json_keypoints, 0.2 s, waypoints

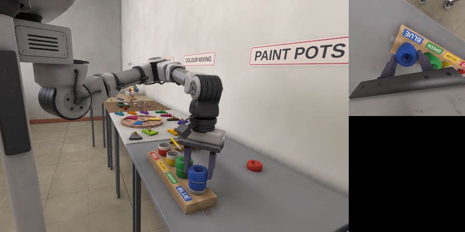R 473 -306 869, 0 0 -100, -37 93 0, 54. Base. Camera 97 -594 1130, 67 70 -23, 73 -68 5
{"arm": {"points": [473.4, -306.1, 988.8, 486.5, -340.4, 868.7, 459.5, -271.6, 868.9]}, "base": [0.0, 0.0, 0.000]}

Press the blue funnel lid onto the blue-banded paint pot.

{"arm": {"points": [473.9, -305.8, 987.5, 486.0, -337.2, 867.3, 461.1, -273.9, 867.6]}, "base": [-0.1, 0.1, 0.000]}
